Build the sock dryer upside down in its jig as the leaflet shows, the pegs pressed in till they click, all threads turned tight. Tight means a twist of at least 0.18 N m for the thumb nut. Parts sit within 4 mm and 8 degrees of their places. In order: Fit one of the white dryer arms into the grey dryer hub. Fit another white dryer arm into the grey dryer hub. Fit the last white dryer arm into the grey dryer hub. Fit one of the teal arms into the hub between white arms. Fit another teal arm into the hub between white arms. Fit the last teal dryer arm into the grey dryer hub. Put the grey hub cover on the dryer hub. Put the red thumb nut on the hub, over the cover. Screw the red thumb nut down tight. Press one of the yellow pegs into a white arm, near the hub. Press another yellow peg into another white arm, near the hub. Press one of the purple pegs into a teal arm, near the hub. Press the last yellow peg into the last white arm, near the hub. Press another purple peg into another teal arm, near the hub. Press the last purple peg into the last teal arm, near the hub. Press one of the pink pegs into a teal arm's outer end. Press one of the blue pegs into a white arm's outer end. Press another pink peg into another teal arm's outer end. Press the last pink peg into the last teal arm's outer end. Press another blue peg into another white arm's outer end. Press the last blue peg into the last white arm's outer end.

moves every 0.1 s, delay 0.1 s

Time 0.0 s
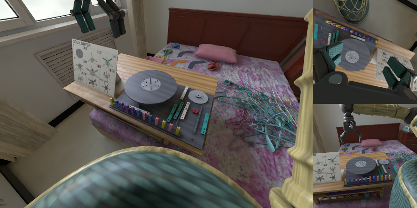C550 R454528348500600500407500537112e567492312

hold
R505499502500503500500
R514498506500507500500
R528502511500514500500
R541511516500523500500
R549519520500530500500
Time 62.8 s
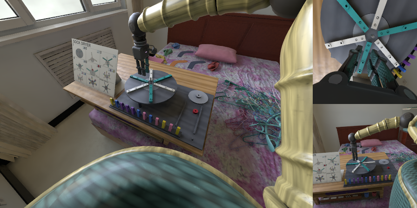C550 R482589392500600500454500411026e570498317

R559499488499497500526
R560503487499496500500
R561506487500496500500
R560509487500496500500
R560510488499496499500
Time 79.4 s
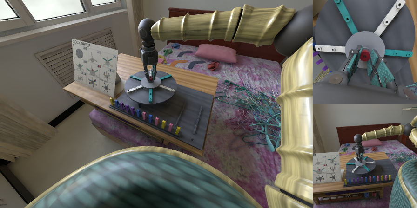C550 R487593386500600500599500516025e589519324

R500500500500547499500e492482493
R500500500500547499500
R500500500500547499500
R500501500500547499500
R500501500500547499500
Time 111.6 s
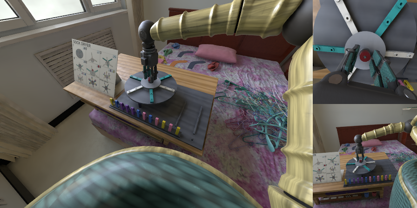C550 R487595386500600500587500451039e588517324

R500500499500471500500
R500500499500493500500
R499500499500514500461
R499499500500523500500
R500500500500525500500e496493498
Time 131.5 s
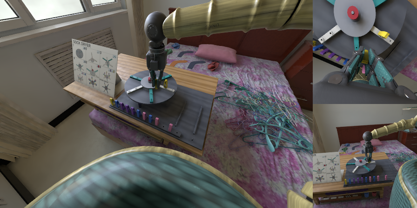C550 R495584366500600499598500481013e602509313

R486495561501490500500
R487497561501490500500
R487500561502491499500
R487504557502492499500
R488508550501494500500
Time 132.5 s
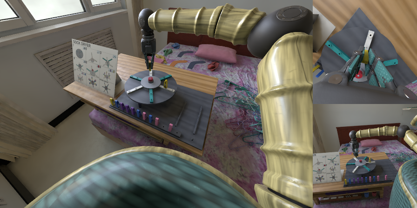C550 R486589409500600500600500503013e577525331

hold
hold
hold
R501502503
R503505506
R502505505
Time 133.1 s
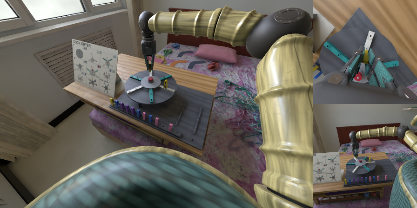C550 R486591410500600501600500504013e577526332

R501504502
R500503500
R500504500
R500506500
R500506500
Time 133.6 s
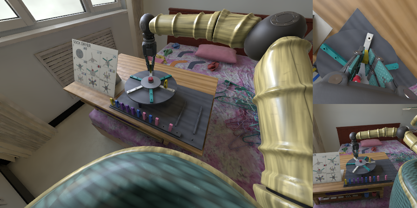C550 R487594411500600500600500504013e577528332

R499507500
R499509500
R500511500
R500512500
R500512500
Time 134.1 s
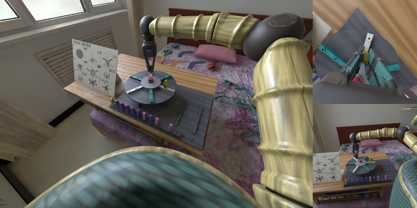C550 R487596412500600501600500504013e577529333

hold
hold
R499504500
R499500500499500500511
hold
R500499500
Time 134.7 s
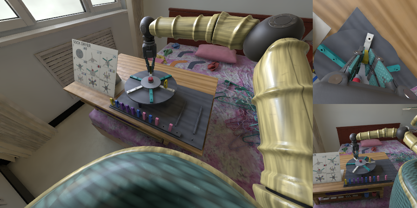C550 R487596411500600500600500504024e577529333

hold
R500497500
R499488500
R499478499
R497474494500501500500
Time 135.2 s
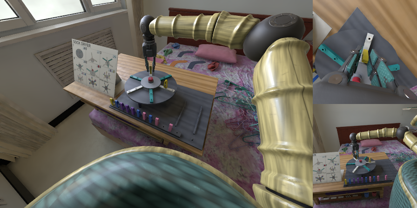C550 R487594411500600500600500504024e577528332

R493478487500502500500
R483486473500505500500
R474493459500508500497
R469499450500510500500
R467503447500511500500
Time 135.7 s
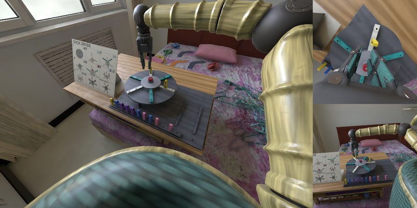C550 R478584397500600501600500494021e576517327

R466507446499512500500e491485494
R466509446499513500500e488487495
R467513446499514500500
R467516447499513500500
R468520449499512500500
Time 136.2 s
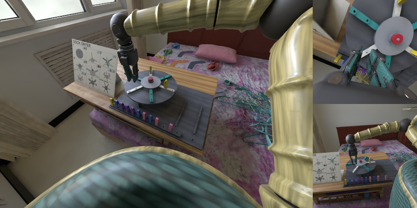C550 R462588371500600501596500473021e571510325

R471523453500511501500
R477525462500508501500
R484525473499506500500
R491521485499504500500
R496515494
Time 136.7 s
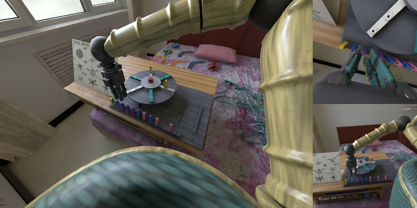C550 R448602348501600501590500456021e558506323

R499507498500501501500
hold
hold
hold
R499508501499499500500
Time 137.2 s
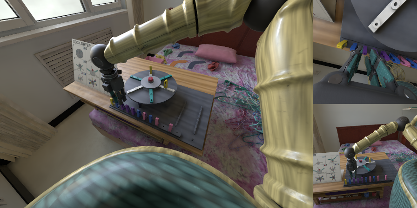C550 R447605347500600501589500455021e558507324

R499516501
R499521501
R500520500
R500517499
R500513500
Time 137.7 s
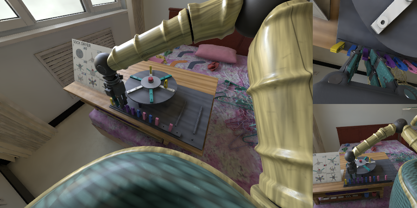C550 R447614347500600500589500455021e556511327

R500507500
hold
hold
R500499500500500500479
hold
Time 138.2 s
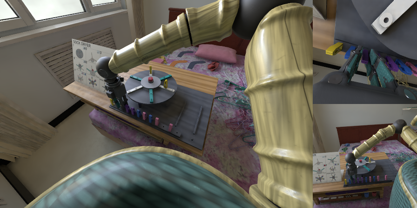C550 R447616347500600500590500455021e556512327

hold
hold
hold
hold
R500490500
R500479501500499500500
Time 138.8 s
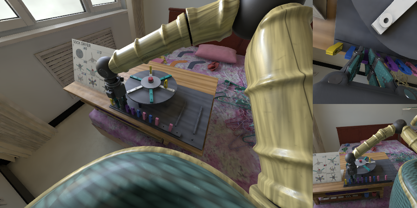C550 R447615347500600500590500455013e556511326

R501466503500493500500
R503458509500485500500
R509457523500474500500
R514463535500464500500
R517472543500459500500
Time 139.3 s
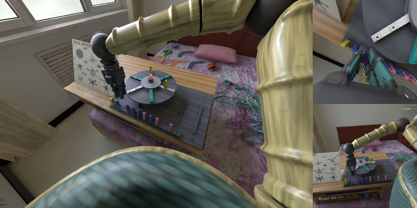C550 R450594356500600500600500492013e564511326

R518480546500457500500
R518487546500457500500
R517492546501459500500
R517496546501462499500
R517499544501464499500
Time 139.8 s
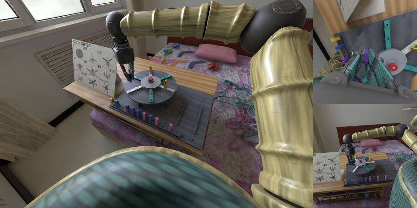C550 R460586381500600499577500564013e570525332

R515504538501471500500
R513508532501478500500
R508510521501485500500
R503510511501491500500
R501507504
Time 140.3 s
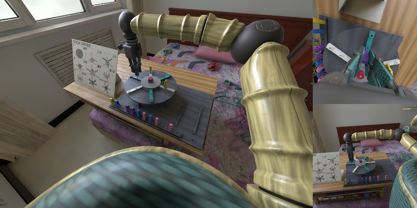C550 R466590396500600500548500588013e570533335

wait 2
R500500500
hold
R500501501
R497503503
R496505505
